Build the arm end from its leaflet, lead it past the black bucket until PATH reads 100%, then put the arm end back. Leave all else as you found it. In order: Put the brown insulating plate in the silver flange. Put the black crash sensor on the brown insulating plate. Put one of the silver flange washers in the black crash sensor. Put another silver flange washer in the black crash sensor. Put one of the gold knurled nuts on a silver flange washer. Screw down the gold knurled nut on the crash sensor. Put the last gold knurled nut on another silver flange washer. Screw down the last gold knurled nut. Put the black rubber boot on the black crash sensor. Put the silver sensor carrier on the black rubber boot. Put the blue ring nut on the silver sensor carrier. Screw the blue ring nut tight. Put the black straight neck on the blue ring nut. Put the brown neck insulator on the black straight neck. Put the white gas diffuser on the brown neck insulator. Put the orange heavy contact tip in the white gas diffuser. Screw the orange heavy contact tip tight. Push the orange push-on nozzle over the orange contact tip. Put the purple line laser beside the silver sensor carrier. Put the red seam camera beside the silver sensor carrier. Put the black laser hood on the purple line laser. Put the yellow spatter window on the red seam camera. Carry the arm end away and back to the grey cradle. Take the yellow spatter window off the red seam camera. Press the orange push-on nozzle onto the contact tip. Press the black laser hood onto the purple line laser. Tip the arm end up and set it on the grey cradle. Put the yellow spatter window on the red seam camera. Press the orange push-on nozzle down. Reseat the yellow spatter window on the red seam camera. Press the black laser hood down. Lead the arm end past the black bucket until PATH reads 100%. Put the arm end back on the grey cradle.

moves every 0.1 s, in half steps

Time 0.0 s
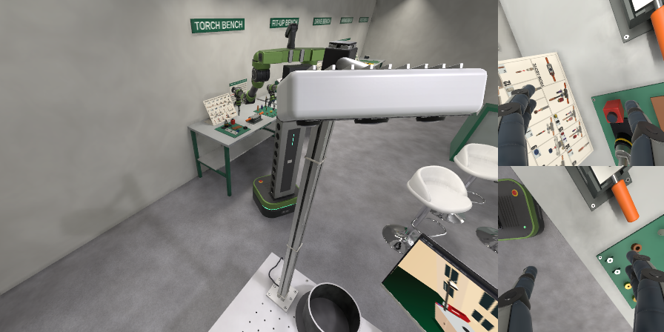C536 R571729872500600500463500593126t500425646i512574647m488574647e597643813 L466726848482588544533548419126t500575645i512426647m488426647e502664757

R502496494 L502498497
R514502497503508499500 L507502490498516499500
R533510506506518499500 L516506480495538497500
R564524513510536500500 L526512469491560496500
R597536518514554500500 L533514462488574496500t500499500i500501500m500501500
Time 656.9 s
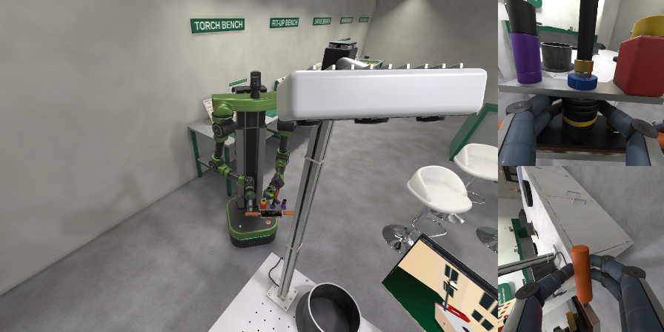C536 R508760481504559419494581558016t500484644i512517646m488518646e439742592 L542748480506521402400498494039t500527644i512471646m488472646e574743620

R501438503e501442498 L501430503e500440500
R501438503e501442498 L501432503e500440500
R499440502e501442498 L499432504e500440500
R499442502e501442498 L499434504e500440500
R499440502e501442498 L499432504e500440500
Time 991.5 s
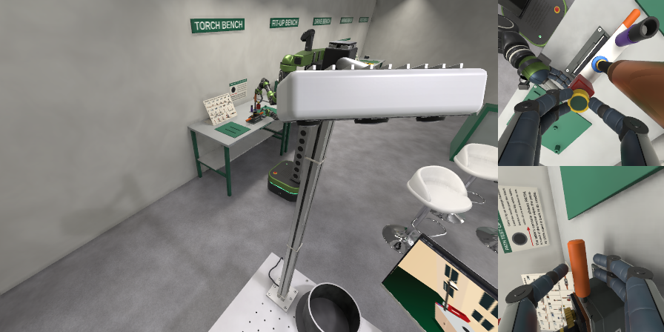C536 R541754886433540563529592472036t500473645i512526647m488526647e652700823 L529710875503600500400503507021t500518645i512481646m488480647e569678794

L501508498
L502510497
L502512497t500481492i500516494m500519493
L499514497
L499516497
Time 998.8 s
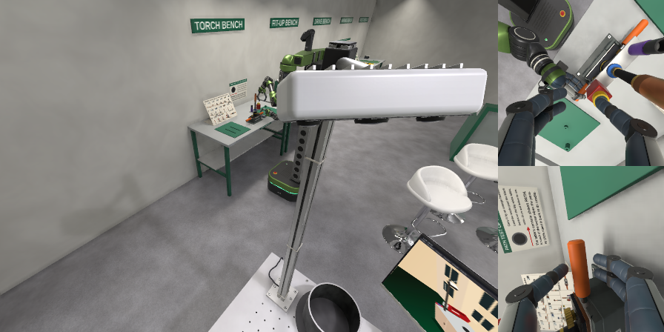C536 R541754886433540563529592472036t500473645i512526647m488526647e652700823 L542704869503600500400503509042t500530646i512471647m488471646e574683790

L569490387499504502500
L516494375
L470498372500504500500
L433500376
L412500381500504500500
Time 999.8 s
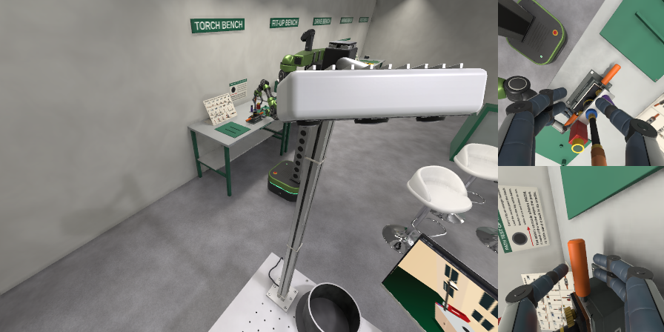C536 R541753886433540563529592473036t500473645i512526647m488526647e652700823 L524704837501600500401501514042t500530646i512471647m488471646e571693768

L408508570
L431508561
L453510547501502503500
L473508532
L485506519
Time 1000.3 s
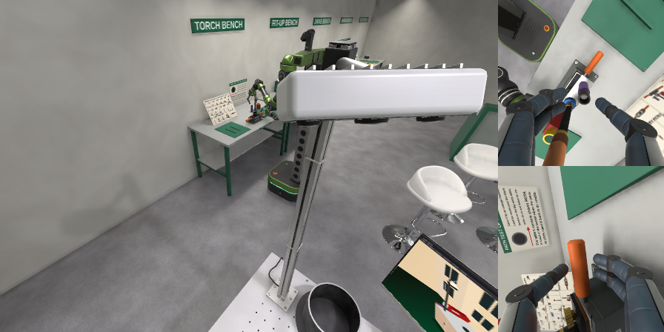C536 R541754886433540563529592472036t500473645i512526647m488526647e652700823 L510706848501600499401501515042t500530646i512471647m488471646e564688777

L492504512
hold
hold
L500498500
hold
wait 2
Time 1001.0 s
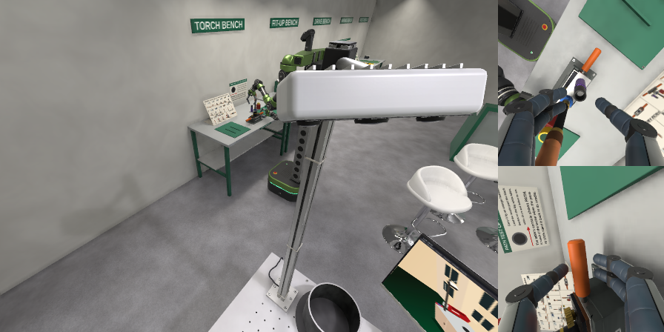C536 R541754886433540563529592472036t500473645i512526647m488526647e652700823 L509706850500600500401500516042t500530646i512471647m488471646e563687778

L500520500t500494499i500505500m500505500
L498540503
L498552503500502500500t500494500i500505500
L499550502i500504500m500505500
L501534498t500494499i500505499m500505499
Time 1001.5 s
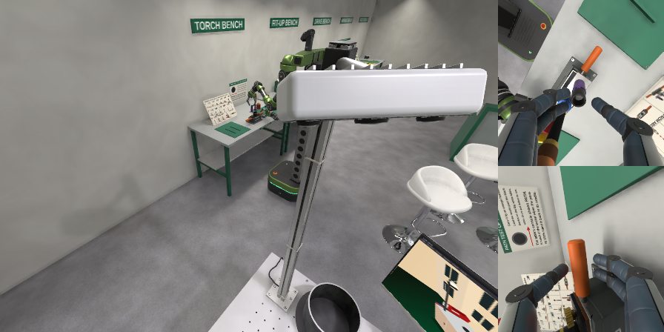C536 R541754886433540563529592472036t500473645i512526647m488526647e652700823 L509713851500600500401500516030t500524646i512477647m488476646e564688777

Lt500499500i500502500m500503500
hold
L503500499502500501500
hold
hold
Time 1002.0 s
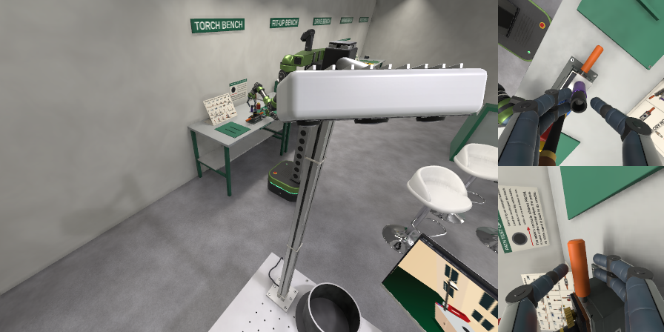C536 R541754886433540563529592472036t500473645i512526647m488526647e652700823 L509715851500600500401500516027t500522645i512479646m488479646e565689776

Lt500496500i500504500m500504500
Lt500495500i500505500
Lt500495500i500505500m500505500
Lt500495500i500505500m500505500
Lt500495500i500501500m500505500
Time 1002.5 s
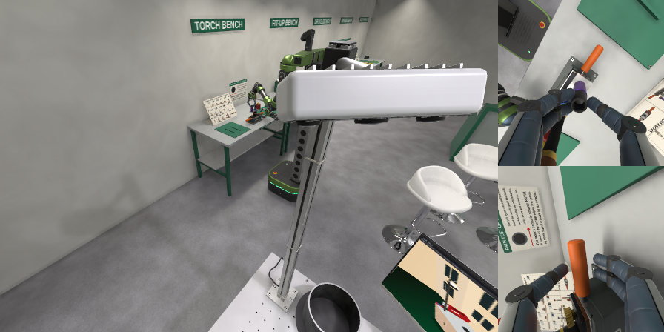C536 R541754886433540563529592472036t500473645i512526647m488526647e652700823 L509715851500600500401500516016t500517646i512483647m488483647e565689776

Lt500495500i500499500m500501500
Lt500498499i500503499m500501499
L499500497
Lm500502499
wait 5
L501496498
L501492498
L501490498
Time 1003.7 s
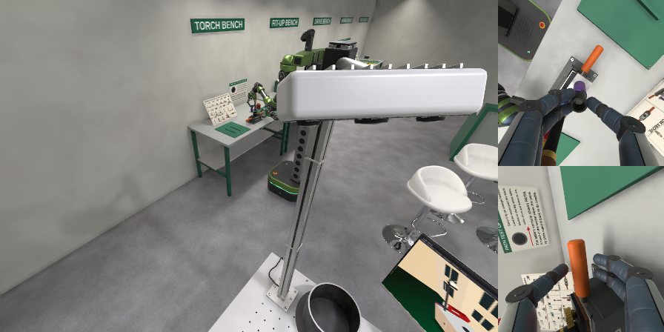C536 R541754886433540563529592472036t500473645i512526647m488526647e652700823 L509715851500600500401500516016t500516645i512483647m488483647e565689776

L501488498
hold
hold
hold
hold
R501498498500496500500 Lt500499500i500502500
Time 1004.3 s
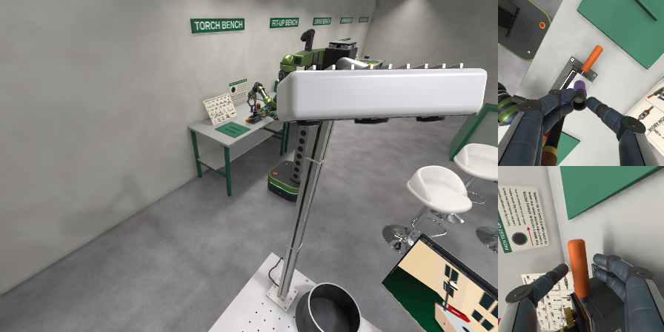C536 R541754886433540563529592472036t500473645i512526647m488526647e652700823 L509714851500600500401500516016t500516645i512483647m488483647e565688776

R499498497500494500500 Li500501500m500501500
R498496499501492498500 Lt500501500i500499500m500499500
R498496499499492497500 L499492497t500502500i500498500m500498500
R498496499499490497500 L498470492t500504500i500496500m500496500
L499448480503498499500t500500499i500500499m500500499
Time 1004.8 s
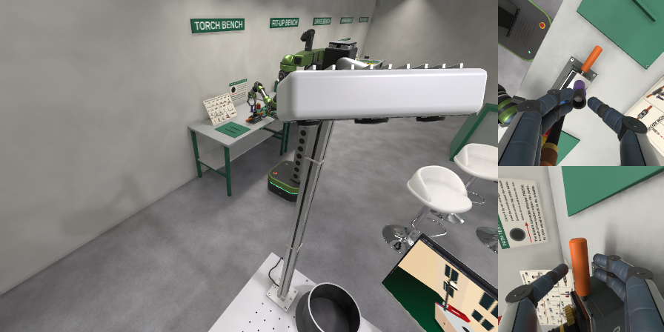C536 R541753886431541559531591474036t500473645i512526647m488526647e653700823 L508712850500600500401500516021t500519646i512480647m488480647e564688776

R499498497500492500500 L506448446518492503500t500504500i500496500m500496500
R499498497500496500500 L516462411537480503500t500512500i500489500m500489500
L521482396559462502500i500489500m500489500
L523496397574442498500
L522508408583428489500m500497500
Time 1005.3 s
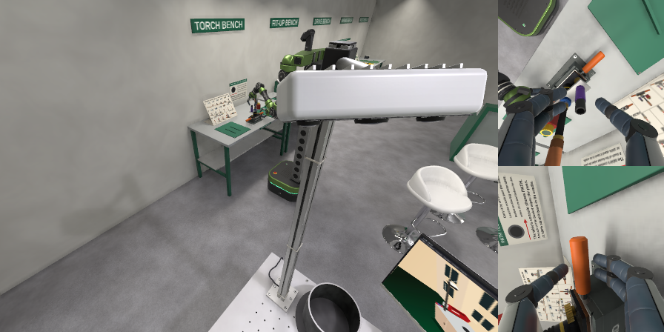C536 R540753886429541558532591475036t500473645i512526647m488526647e653700822 L511706836496595530400497495043t500530646i512470647m488470646e571696760

L522520416585418479500
L522532423583416472500
L523544428582414467500
L523554438577414463500
L525562447575416459500
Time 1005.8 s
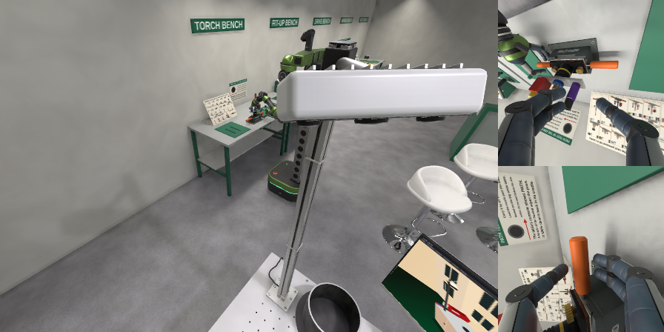C536 R540753886429541558532591474036t500473645i512526647m488526647e653700822 L515713823483570570419531450044t500531646i512470647m488470647e588700733

L524568455568416457500
L520574465568418455500
L513580475567416452500
L507586486569414450500
L499586497567414449500
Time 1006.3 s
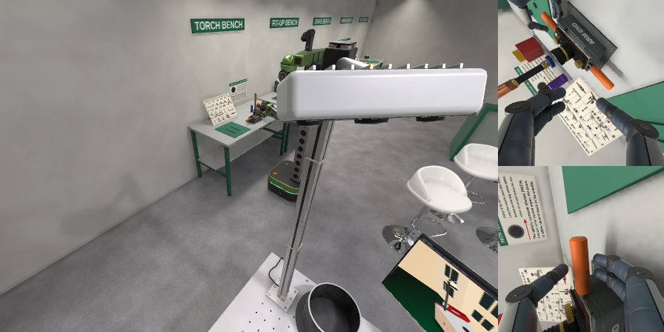C536 R540753886429541558532591474036t500473645i512526647m488526647e653700823 L517727819458544580467575442044t500531646i512470647m488470647e600697719

L494584508566414451500
L485578521567414449500
L478576531566416451500
L471572538550432459500
L469568542531454470500
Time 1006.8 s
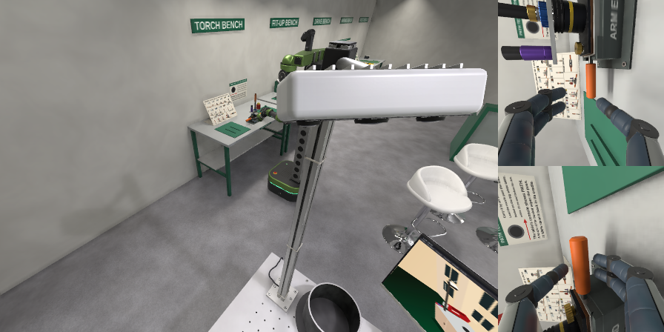C536 R540753886429541558532591474036t500473645i512526647m488526647e653700823 L512742823430531565518595474044t500531646i512470647m488470647e597698720

L473554535513474482500
L479538527
L489522516500494493500
L494512508
hold
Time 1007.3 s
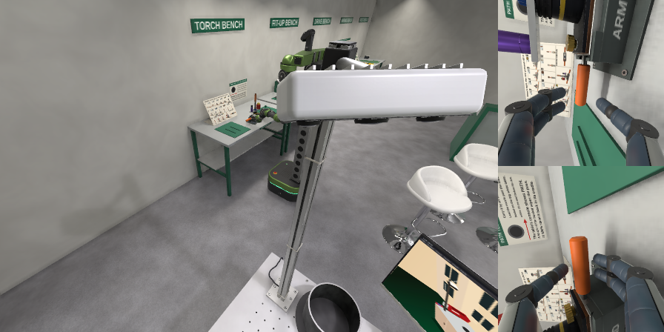C536 R540753886429541558532591474036t500473645i512526647m488526647e653700822 L509749828427534560526594479044t500531646i512470647m488470647e592699727

L499502502
hold
hold
hold
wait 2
L489504509t500497500i500502500m500502500
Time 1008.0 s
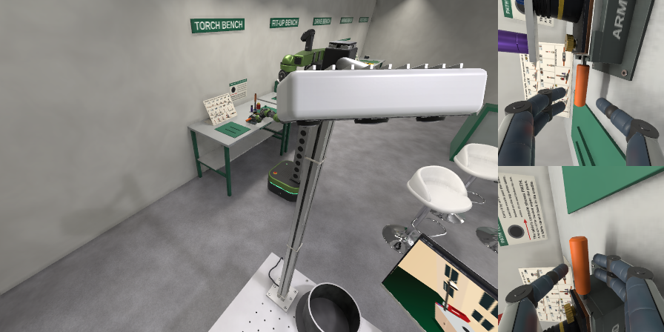C536 R540753886429541558532591474036t500473645i512526647m488526647e653700822 L508749828428534560527594478044t500531646i512470647m488470647e592699728

L474512521t500488497i500509498m500509498
L461518531t500497499i500503499m500503499
L456520535t500488497i500511498m500510498
L460518533t500503502i500499501m500499501
L466514528
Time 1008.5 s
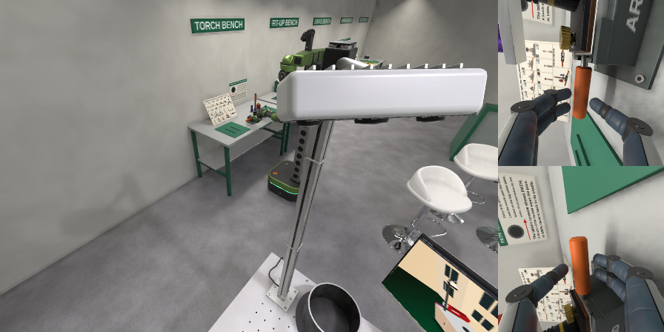C536 R540753886429541558532591474036t500473645i512526647m488526647e653700822 L501752834428534560526594478028t500522644i512477646m488477646e587700734

L477508518t500506502
L489504509
hold
Rt500503500i500496500m500496500 Lt500495500i500504500m500504500
Rt500504500i500495500m500495500 Li500505500
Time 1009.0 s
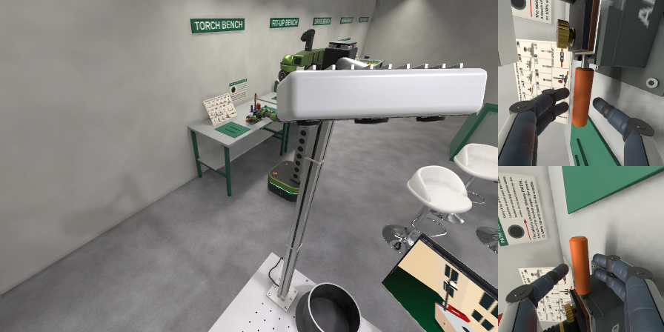C536 R540753886429541558532591474033t500474645i512525647m488524647e653700822 L499753836428534560527594478031t500525646i512476647m488476646e585700738

Ri500495500 Li500505500m500505500
Rt500504500m500497500 Lt500497499m500502500
Rt500506499i500495499m500495499 Lt500491497i500507498m500507498
Rt500502500i500499500m500499500 Lt500499500i500501500m500501500
Rt500505499i500495499m500495499 Lt500501500i500503500m500503500
Rt500514495i500487496m500488496 Lt500496499i500503499m500502500
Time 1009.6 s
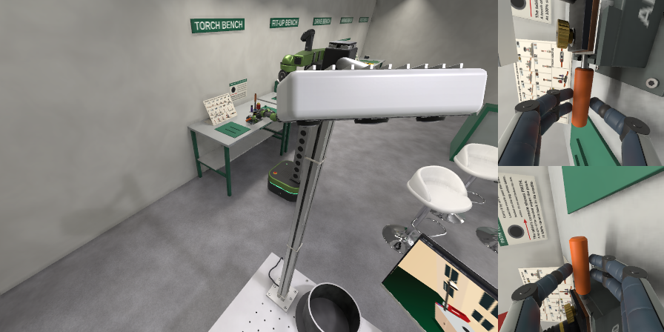C536 R540753886429541558532591474021t500480645i512519646m488519646e653700822 L499753836428534560527594478022t500521645i512481646m488481646e585700738

Rt500526487i500478491m500479491 Lt500483493i500513495m500512496
Rt500529484i500475489m500476489 Lt500472486i500521491m500520491
Ri500475489m500475490 Lt500470484i500524490m500523490
Li500524490m500523490
hold
Rm500475489
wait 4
L504496498
hold
hold
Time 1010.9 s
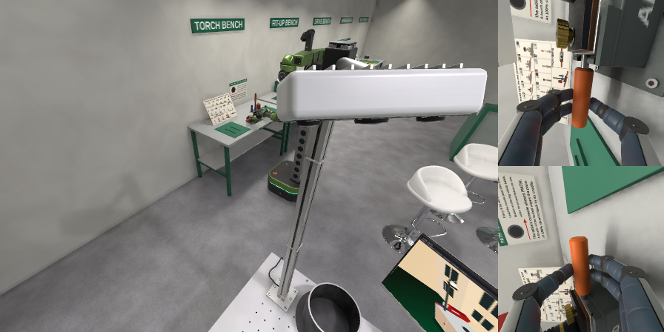C536 R540753886429541558532591474017t500483643i512517646m488517646e653700822 L499753836428534560527594478016t500517644i512484645m488484645e585700738

R504480498 L504478498
R504462498 L504460498
R504440498 L504440498
R501420498t500526487i500473488 L504424498
R502410497 L504416498
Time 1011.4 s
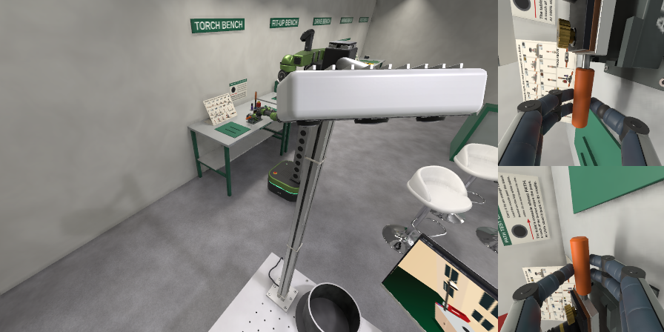C536 R540746886430542558532591474017t500484643i512518646m488518646e657700821 L499746836428535560527594478016t500518644i512484645m488484645e586700736

R502412497 L504416498502500501500
R502424497507500497500 L503442499507500497500
R503440495512500494500 L503472499510500492500
R503446492517502490500 L503494499516502487500
R505446489519502486500 L504500498520502485500
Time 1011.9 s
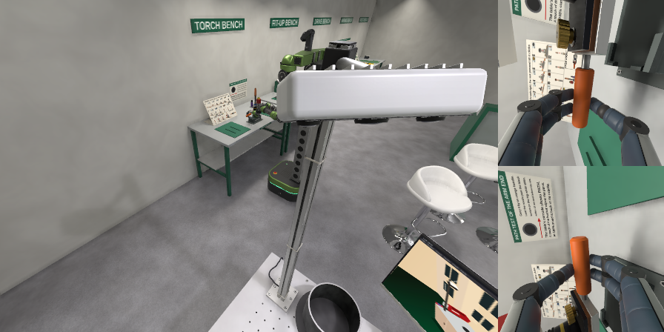C536 R541734886431541560536591479017t500484643i512518646m488518646e662700819 L499738836429534562531594483016t500518644i512484645m488484645e586700736

R505440486520502485500 L506498495521502483500
R505436482521502483500 L509496494521502483500
R506428480524502483500 L512492494523502482500
R506424477524502483500 L512488496523502482500
R504418476525502481500 L515486496524502480500
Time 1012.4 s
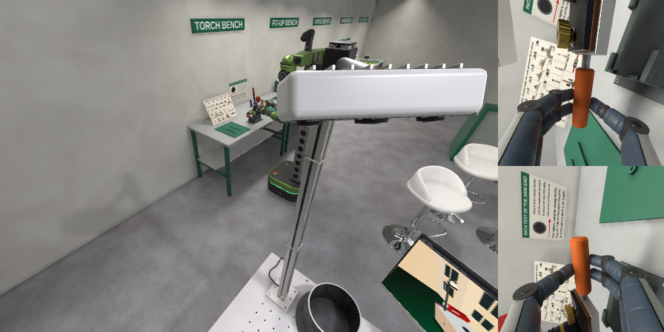C536 R541722883437540567546588491017t500484643i512518646m488518646e665699818 L501738835434533567542591496016t500518644i512484645m488484645e588700734

R504414473525502481500i500473487m500474487 L515482496524504480500
R502408472526502479500 L517480497526504479500
R504406469526502479500 L518476498526504479500
R503404468528502478500 L521474498528502478500
R502404465528502478500 L523472499528502478500
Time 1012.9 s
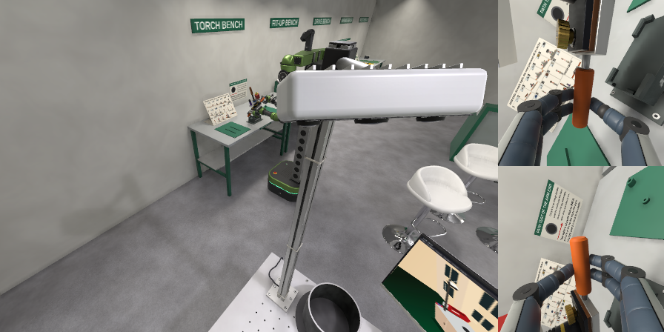C536 R542705879444536574558581504017t500484643i512518646m488518646e668699818 L504735835440530574554583510016t500518644i512484645m488485645e590700732

R500404466529502476500 L524472500529502476500
R498404464529502476500 L525472503529504476500
R496406463530502474500 L527472504527504475500
R496408461530502474500 L527472507527504475500
R494410459530502474500 L529474508529504476500
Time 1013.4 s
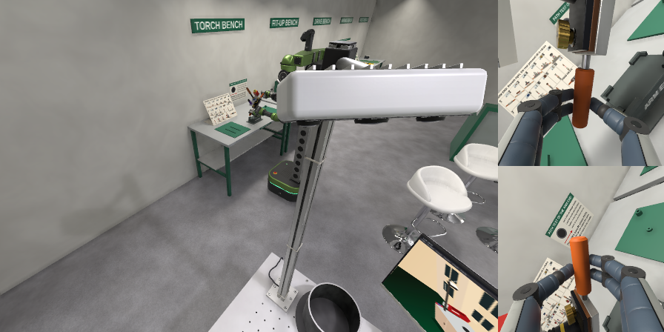C536 R541688872451531581571569517017t500483643i512518646m488518646e666699820 L508731836446526580567570523016t500518644i512484645m488485645e592699731

R492412458530502474500t500525488 L530474509530504474500
R491418460528502473500 L531476512530504474500
R490426462528502473500 L531478512527502475500
R493446471521502480500 L523482509520502482500
L515488506512502489500
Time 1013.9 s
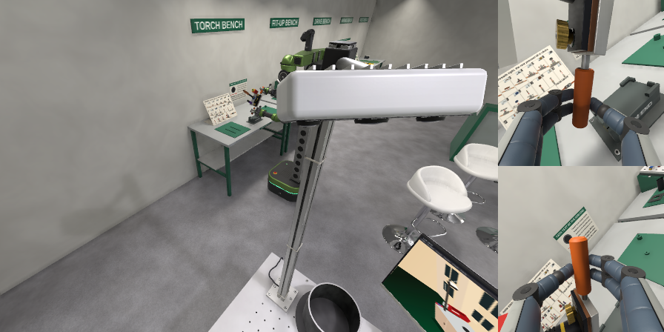C536 R539675866456524587581552526017t500483643i512517646m488518646e659700821 L513728839451520585578554532016t500518644i512484645m488485645e593699730

L507490500
R504492498
hold
hold
R498480489510500492500 L512492504509500494500
R493464478517502485500 L522490510517502485500
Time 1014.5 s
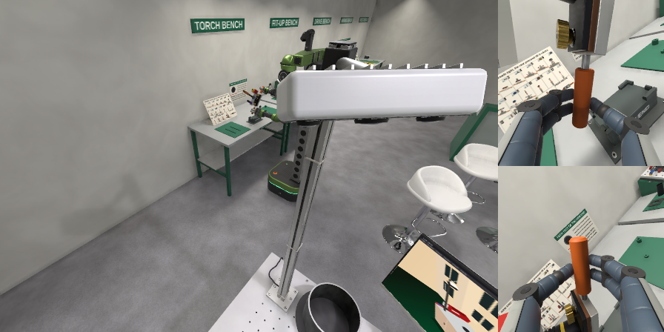C536 R538674865457523587582550527017t500483643i512517646m488517646e658700821 L514728839452519586579552533016t500518644i512484645m488485645e593699730

R486454468525502478500 L529490518525502478500
R483454464527502475500 L531492522527502475500
R481462465528502473500 L532496524528502473500
R480468466528502473500 L533500526528502473500
R478476468528504473500 L535502527528504473500
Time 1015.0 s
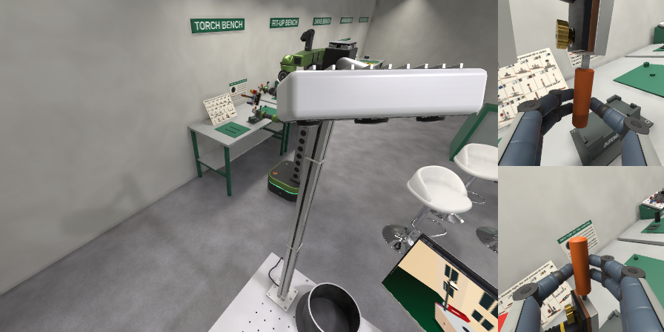C536 R535666859461514591589532533017t500483643i512517646m488517646e651700821 L519727843455512589586533539016t500518644i512484645m488485645e593699730

R476480468528504473500 L534504528528504473500
R476486468528504473500 L534504528528504473500
R476488468528502473500 L534502528528504473500
R476492471525502474500 L532500527525502474500
R476492471525502474500 L532498527525502474500
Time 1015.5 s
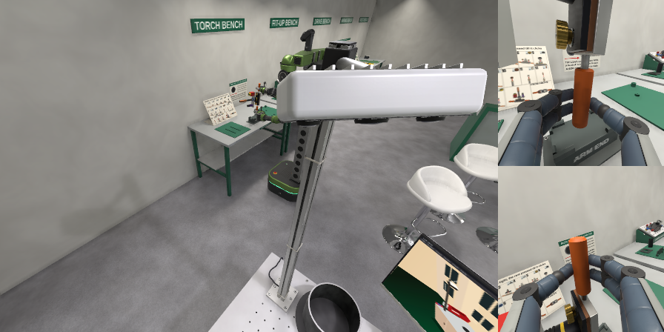C536 R529664853464504593593509535017t500482644i512517646m488517645e644699819 L525729849459503591591510541016t500518644i512484646m488484645e590700732

R478494472525502474500 L532496527525502474500
R477496474524504475500 L532494527524502475500
R478498475524504475500 L532494524524502475500
R478500475523504477500 L532492524524504475500
R480500476523502477500 L532490524523504477500
